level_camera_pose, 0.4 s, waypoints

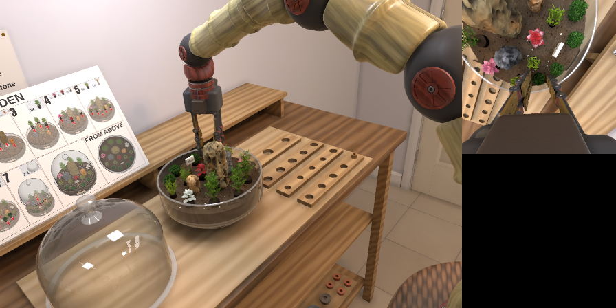R -107 516 909, 0 100 -1, -97 0 23, 36. Camera 644, -5 51 86, 100 9 0
R473629477500600499403500523036

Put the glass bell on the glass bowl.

R473626477500600499403500523036
